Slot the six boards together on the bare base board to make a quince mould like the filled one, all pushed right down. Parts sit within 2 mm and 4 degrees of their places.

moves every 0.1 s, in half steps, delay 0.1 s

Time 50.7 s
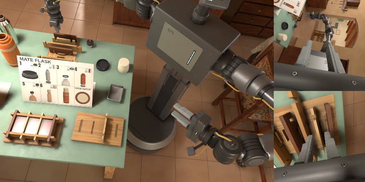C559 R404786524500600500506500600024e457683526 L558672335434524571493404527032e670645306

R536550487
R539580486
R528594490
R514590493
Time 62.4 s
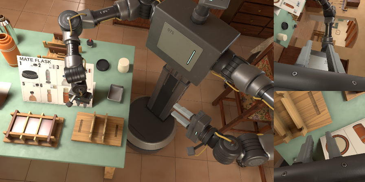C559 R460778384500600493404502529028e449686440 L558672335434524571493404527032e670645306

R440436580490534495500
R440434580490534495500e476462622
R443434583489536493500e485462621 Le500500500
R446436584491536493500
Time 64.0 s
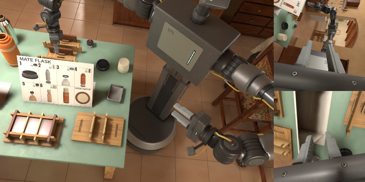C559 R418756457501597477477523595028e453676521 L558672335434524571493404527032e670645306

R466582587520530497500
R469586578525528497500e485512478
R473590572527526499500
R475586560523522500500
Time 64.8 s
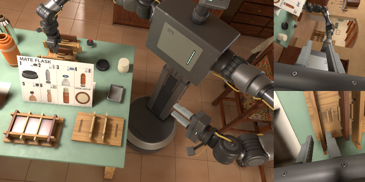C559 R409784480500600499505501600028e450682514 L558672335434524571493404527032e670645306

R499518503
R500508500
hold
hold
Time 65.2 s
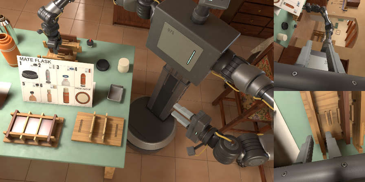C559 R409788481499600500506500600028e450684512 L558672335434524571493404527032e670645306

R500500500
hold
R499510498
R495536491
R493564488499500498500
R491588488
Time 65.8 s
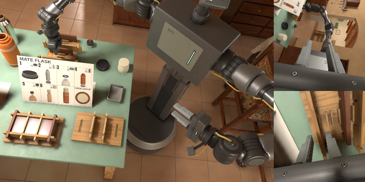C559 R409790480499600500506500600028e449686511 L559672335434524571493404527032e670645306

R496590495
R500578500
R501558502
R502538499
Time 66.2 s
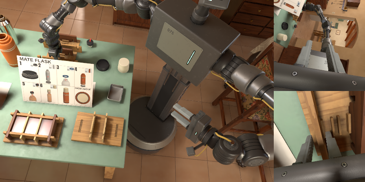C559 R408808479501600500506500600028e448697501 L558672335434524571493404527032e670645306

R500524500
hold
R500504500
hold
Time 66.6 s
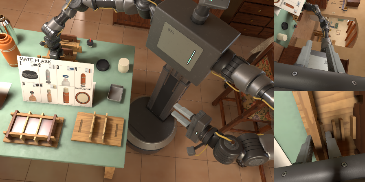C559 R408813479500600500506500600028e448700499 L558672335434524571493404527032e670645306

R500500500500500500473
hold
hold
hold
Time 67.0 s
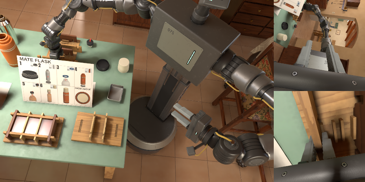C559 R408813479500600500506500600012e448700499 L558672335434524571493404527032e670645306

hold
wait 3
R500468500
R500436500
R500402500
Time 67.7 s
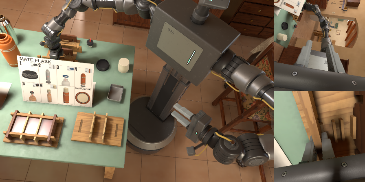C559 R408810479500600500506500600012e448696502 L558672335434524571493404527032e670645306

R502386499e502432546
R504376494497500499500e507430549
R507378489494500500500
R511382479485500501500
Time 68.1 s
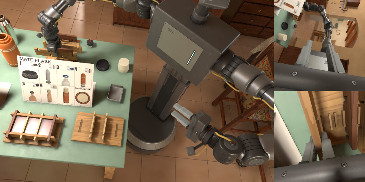C559 R408788478500600498506502600012e449683512 L558672335434524571493404527032e670645306

R515384467477500502500
R522384456469500503500
R529386447467500504500
R535394438471500502500
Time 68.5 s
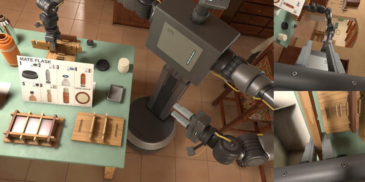C559 R411768473498599486506514599012e454678522 L558672335434524571493404527032e670645306

R538402431479500501500
R542410423485500499500
R546416415489500500500
R550432409493500498500
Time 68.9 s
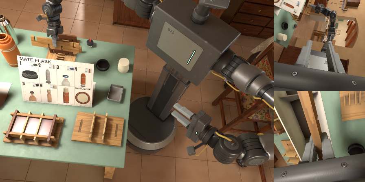C559 R418749460496595471506530595012e457675528 L558672335434524571493404527032e670645306

R551444402
R554462397e466478438 Le500500500
R552478393501500497500
R552498392504500499500
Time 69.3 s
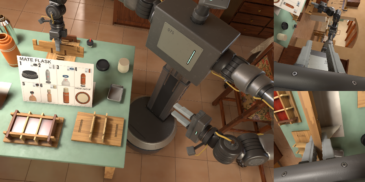C559 R429737440496595468506532594012e451671516 L558672335434524571493404527032e670645306

R550518392506500498500
R549534395508500497500
R544546401508500497500
R544554405510500498500
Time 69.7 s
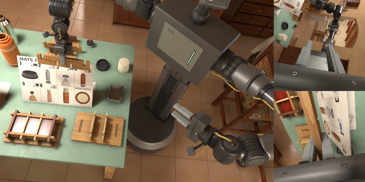C559 R438740421497596471507529596012e445670501 L558672335434524571493404527032e670645306

R545560407510500498500e483516378
R543562409510500498500e493516377
R544564411510500498500
R547566413513500500500
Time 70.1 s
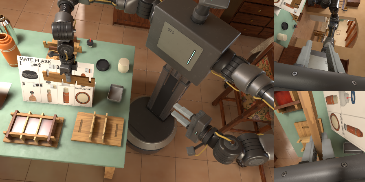C559 R446752403499598478508522597012e442673477 L558672335434524571493404527032e670645306

R551564413513500500500
R554562414513500500500
R556558415510500498500
R562554413510500498500
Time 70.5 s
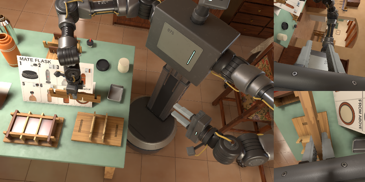C559 R455765386500599487508513599012e445680452 L558672335434524571493404527032e670646306

R566548414511500500500
R569544415511500500500
R573542416511500500500
R574544417509500501500
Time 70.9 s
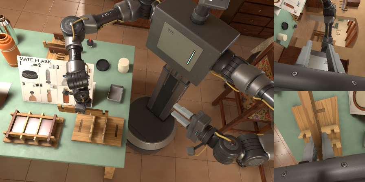C559 R468775369501600494508505600012e455686428 L558672335434525571493404527032e670646306

R574544422507500502500
R562548437
R548550450
R528548473500500500500
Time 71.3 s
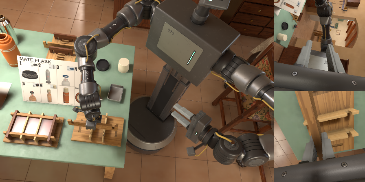C559 R482784354500600500508500600012e471692409 L558672335434524571493404527032e670646306

R512538487
R503526497
R500516500
hold
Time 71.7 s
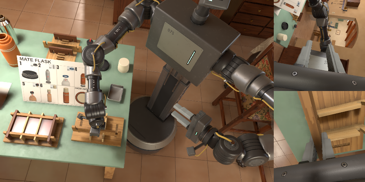C559 R485792350500600500508500600012e478698405 L558672335434524571493404527032e670646306

hold
hold
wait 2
R501502502
R498506501
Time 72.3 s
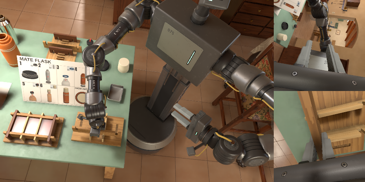C559 R485793350500600500508500600012e478698405 L558672335434524571493404527032e670646306

R498510501
R500512500
R500512500501502502500
R500512500
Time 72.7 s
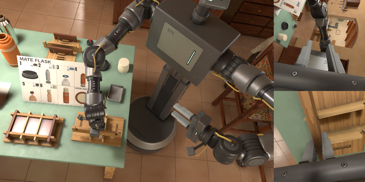C559 R485794350500600500508500600012e479699404 L558672335434524571493404527032e670646306

R501510502
R501512502
R498512501
R500512500
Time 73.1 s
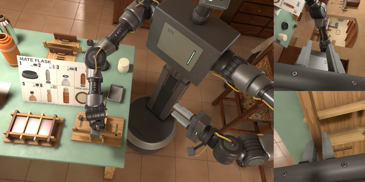C559 R485797350500600500509500600012e481701404 L558672335434524571493404527032e670646306

R500510500
R500510500
R500510500
R501512502
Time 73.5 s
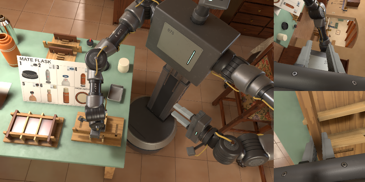C559 R485800350500600500509500600012e482703404 L558672335434524571493404527032e670646306

R501512502
R501512502
R500510500
R500510500
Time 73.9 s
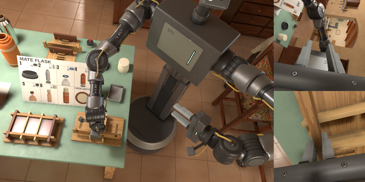C559 R485802350500600500509500600012e483704404 L558672335434524571493404527032e670646306

R500510500
R500512500
R500512500
R500512500
